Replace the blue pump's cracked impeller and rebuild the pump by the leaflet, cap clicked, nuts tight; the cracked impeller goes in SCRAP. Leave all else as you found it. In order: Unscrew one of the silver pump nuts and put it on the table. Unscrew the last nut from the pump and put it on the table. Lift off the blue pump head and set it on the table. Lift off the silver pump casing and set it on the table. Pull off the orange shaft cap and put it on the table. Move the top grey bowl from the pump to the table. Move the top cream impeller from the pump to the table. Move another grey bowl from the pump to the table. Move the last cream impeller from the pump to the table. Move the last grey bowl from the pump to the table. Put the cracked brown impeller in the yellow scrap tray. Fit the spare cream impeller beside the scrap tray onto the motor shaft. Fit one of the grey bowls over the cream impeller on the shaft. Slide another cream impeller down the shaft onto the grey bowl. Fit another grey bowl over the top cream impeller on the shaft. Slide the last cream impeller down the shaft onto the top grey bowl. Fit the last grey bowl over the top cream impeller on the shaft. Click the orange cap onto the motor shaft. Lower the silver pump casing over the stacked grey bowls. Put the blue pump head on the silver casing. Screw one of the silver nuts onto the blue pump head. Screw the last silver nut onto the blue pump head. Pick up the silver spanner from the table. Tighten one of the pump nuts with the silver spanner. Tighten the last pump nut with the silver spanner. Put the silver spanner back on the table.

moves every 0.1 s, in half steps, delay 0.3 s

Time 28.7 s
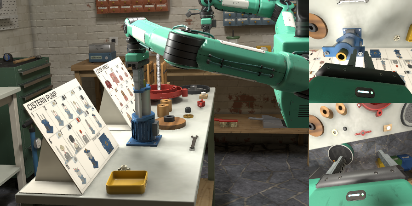C512 R562544781500600500518500598110e653507781 L483567638500600500465500406015e520523553

L502498499500452500500e503488505
L502498499500408500500
L502498499501386502500
L501498497501382502500
L502498496500382500500e507480503
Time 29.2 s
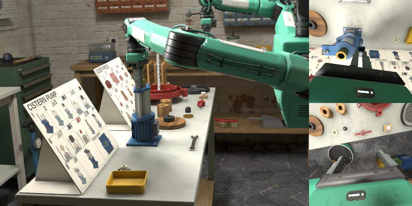C512 R562544781500600500518500598110e653507781 L483567638500600499487499401012e520521553

L502498496500384500500
L503498498500382500500
L503498498500382500500
L503498498500382500500e507476507
L503498498500384500500
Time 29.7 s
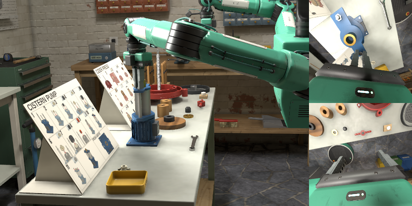C512 R562544781500600500518500598110e653507781 L483567638500600499580500441012e522516553

L503498498500382500500
L503498498500382500500
L503498498500382500500e511474510
L503498498500384500500
L504498500500382500500
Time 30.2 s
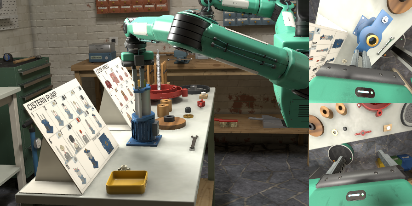C512 R562544781500600500518500598110e653507781 L482567638500600499590500543012e524510554

L504498500500382500500
L504498500500384500500e514472515
L504498500500382500500
L506496501500382500500
L506496501500384500500
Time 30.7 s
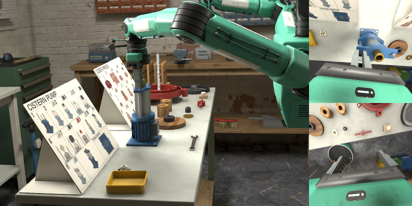C512 R562544781500600500518500598110e653507781 L482567638500600500506500600012e527503556

L506494501500384500500
L506492501500390500500e518468522
L506490501500430500500
L506490501502474499500
hold
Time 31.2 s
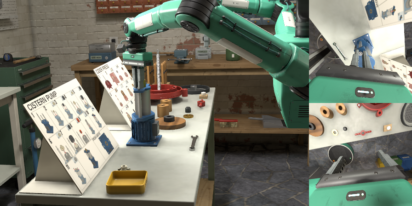C512 R562544781500600500518500598110e653507781 L482567638499600499415500553012e532495560

hold
hold
hold
L506476501
L506458501500506500500
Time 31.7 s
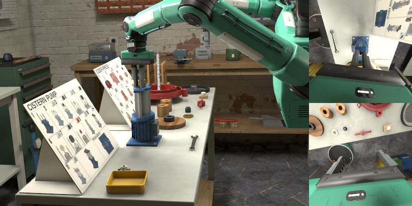C512 R562544781500600500518500598110e654507781 L482566638500600499406500534012e532494560

L513446501501528502500
L517452501500556500500
L523470502500582500500
L528490506500600500500
L533500508500606500500
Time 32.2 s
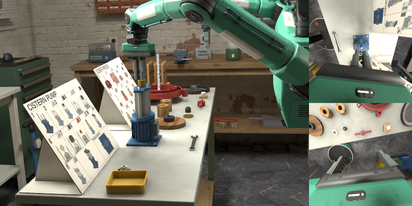C512 R562544781500600500518500598110e654507781 L485557639499600499415500552012e534492559

L533500508500606500500e487520494
L533502508500608500500e487520494
L533500508500608500500e486522497
L532504506500608500500e483528496
L529510505500606500500e483530496
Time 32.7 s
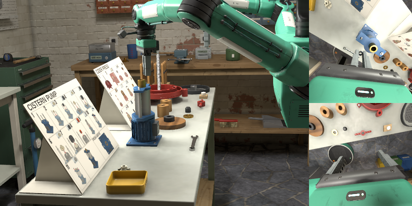C512 R562544781500600500518500598110e653507781 L492556641499600499492501600012e531497556

L530522507502606499500e482532497
L533532508500608500500
L533536508500606500500
L531536509500606500500
L530538507500608500500
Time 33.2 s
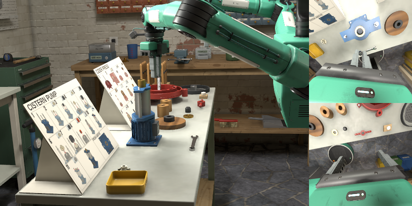C512 R562544781500600500518500598110e653507781 L500561644499600500579501562012e527504554

L530538507500606500500e484538505
L532538506500606500500e485536507
L533538508500606500500e485538510
L533542508500608500500e484540512
L530550507499606498500e484544512
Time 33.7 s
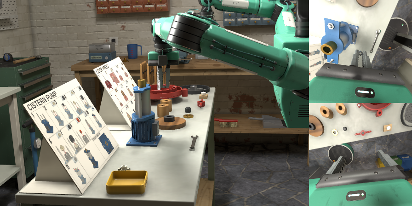C512 R562544781500600500518500598110e653507781 L508571647499600500595500470012e522514554

L528570506499596498500e483552511
L525590506500586500500
L520604506501570502500
L518608503500558500500
L515608502500548500500
